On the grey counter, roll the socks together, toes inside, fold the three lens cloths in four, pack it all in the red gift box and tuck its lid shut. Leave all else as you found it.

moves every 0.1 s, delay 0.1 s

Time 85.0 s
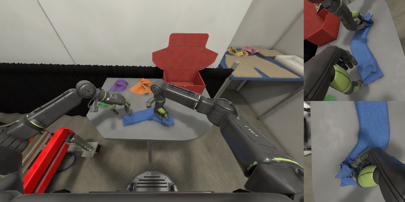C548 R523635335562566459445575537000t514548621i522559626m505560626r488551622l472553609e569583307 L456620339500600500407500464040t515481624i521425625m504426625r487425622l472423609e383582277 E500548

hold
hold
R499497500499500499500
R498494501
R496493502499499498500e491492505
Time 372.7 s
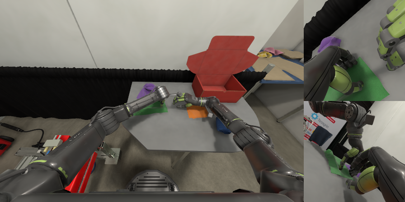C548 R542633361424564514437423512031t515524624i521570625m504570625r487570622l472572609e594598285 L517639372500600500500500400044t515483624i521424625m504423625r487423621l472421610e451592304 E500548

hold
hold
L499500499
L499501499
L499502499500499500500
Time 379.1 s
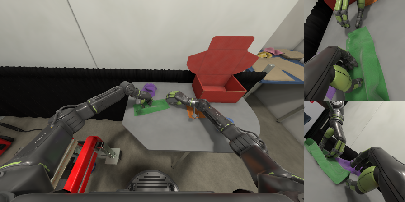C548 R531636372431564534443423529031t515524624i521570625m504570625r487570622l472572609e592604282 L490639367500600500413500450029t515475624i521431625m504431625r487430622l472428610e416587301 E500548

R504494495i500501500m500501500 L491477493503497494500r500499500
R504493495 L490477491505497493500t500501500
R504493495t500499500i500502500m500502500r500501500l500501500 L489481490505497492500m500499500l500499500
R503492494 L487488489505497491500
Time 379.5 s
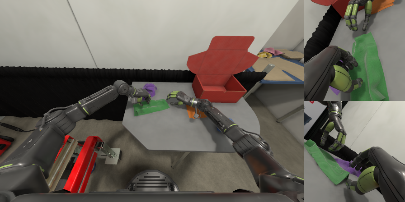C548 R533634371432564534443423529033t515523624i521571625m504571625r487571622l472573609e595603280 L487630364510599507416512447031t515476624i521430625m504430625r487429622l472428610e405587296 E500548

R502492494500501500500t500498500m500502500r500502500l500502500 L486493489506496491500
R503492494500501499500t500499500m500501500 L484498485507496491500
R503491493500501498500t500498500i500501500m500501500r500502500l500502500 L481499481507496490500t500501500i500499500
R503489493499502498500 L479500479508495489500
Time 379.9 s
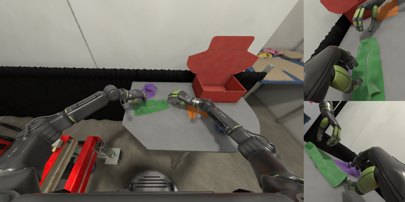C548 R535631369433565535442424530036t515522624i521572625m504572625r487573622l472575609e600602277 L481627359523596517422528444032t515476624i521430625m504429625r487429622l472427610e394590284 E500548

R502488493499502498500i500502500m500501500 L478500478509495489500r500499500l500499500
R502488492499502498500t500499500m500501500l500501500 L480501479509495489500
R502487492499502497500t500498500i500502500m500502500r500501500l500502500 L483501482509495488500
R501486491499503497500 L489501487510496488500
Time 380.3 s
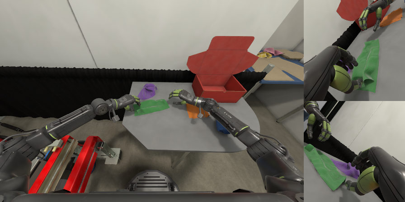C548 R536627366435567536441426532038t515520624i521574625m504573625r487574622l472576609e604600274 L473627352535589529431546444033t515477624i521429625m504429625r487428622l472427610e385592272 E500548

R500485491499503498500t500498500i500502500m500502500r500502500l500502500 L494503492510497489500
R500484491499502498500 L499510496510497489500
R500481491499502498500t500498500m500502500r500502500l500501500 L500517498510497490500e499494506
R500483492499502499500m500501500 L501517500508498491500e503500507
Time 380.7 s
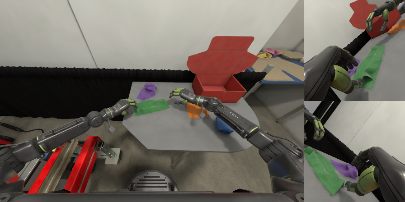C548 R536621363440571537439429536042t515518624i521576625m504575625r487576622l472578609e610595272 L471629349548576543444564448033t515477624i521429625m504429625r487428622l472426610e381591266 E500548

R500488493499501499500 L503513499506499493500e505505506
R500492496 L503507499e504504504
L501502499
hold
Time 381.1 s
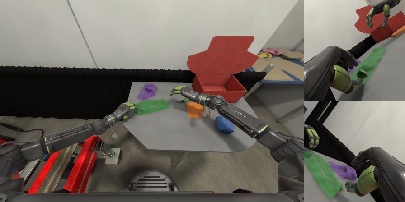C548 R536616360442572537439431538044t514517624i521576625m504576625r487577622l472578609e614590270 L472635350554567551452574453033t515477624i521429625m504429625r487428622l472426610e382591268 E500548

L500499499500500500500
hold
L501499500
L502499501
L504499503
L506499504501500500500
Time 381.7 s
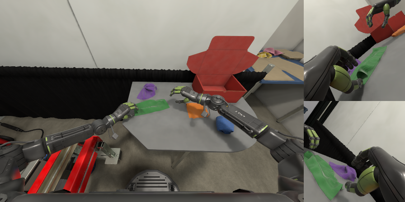C548 R536616360441572537439431538044t514517624i521576625m504576625r487577622l472578609e614590270 L472635350554567551452574453033t515477624i521429625m504429625r487428622l472426610e383592268 E500548

L506499505
L505499505
L505498504
L506499504
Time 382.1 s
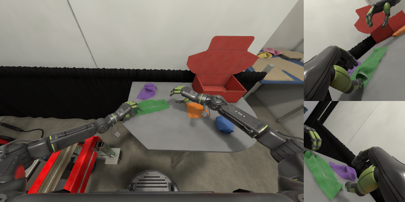C548 R536616360441572537439431538044t514517624i521576625m504576625r487577622l472578609e614590270 L474635352554567552452574454033t515477624i521429625m504429625r487428622l472426610e385593270 E500548

L506499504
L506499505
L506499505
L506498505
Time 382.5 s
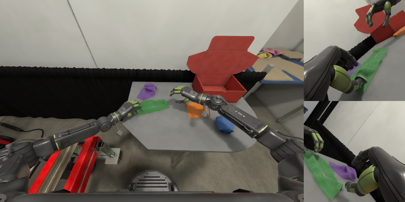C548 R536616360441572537439431538044t514517624i521576625m504576625r487577622l472578609e614590270 L477635355554567552452575454033t515477624i521429625m504429625r487428622l472426610e387595272 E500548

L506497504
L505497502
L503498501501500500500
L503498500502500501500
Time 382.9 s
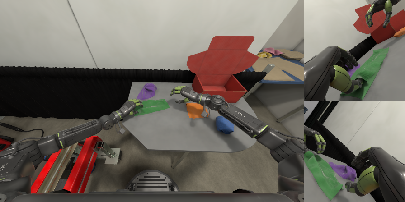C548 R536616360441572537439431538044t514517624i521576625m504576625r487577622l472578609e614590270 L480634357554567552452575454033t515477624i521429625m504429625r487428622l472426610e389596273 E500548

L503497499503501503500
L503497497504502504500
L503497498506502505500
L503497497507502505500
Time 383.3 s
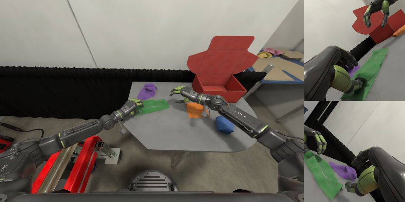C548 R536616360441572537439431538044t514517624i521576625m504576625r487577622l472578609e614590270 L481634357552566554448575458033t515477624i521429625m504429625r487428622l472426610e389597273 E500548

L503497496508503506500
L503496496510504508500
L502496496511504509500
L502497495511504510500
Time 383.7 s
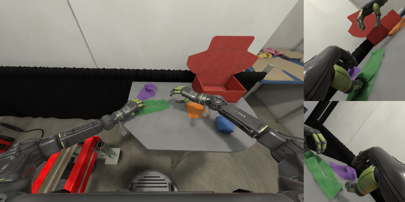C548 R536616360441572537439431538044t514517624i521576625m504576625r487577622l472578609e614590270 L482633356548564560440574469033t515477624i521429625m504429625r487428622l472426610e389597273 E500548

L502497493512505510500
L501496492513505510500
L500497493511504509500
L500498494508503507500
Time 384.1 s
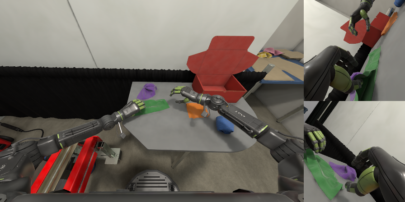C548 R536616360441572537439431538044t514517624i521576625m504576625r487577622l472578609e614590270 L483631354543559568428568487033t515477624i521429625m504429625r487428622l472426610e388596273 E500548

L501498496505502504500
hold
L500499499
hold
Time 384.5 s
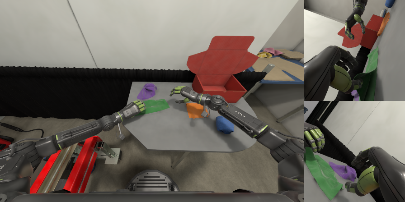C548 R536616360441572537439431538044t514517624i521576625m504576625r487577622l472578609e614590270 L483631353541556572423563494033t515477624i521429625m504429625r487428622l472426610e388596272 E500548

hold
L499499499t500498500i500502500m500501500r500502500l500502500
L498500498t500496500r500506500l500506500
Li500504500m500504500r500504500l500504500
L499500498t500496500i500502500m500501500r500505500l500505500
L499499498t500497500i500504500m500504500r500502500l500502500
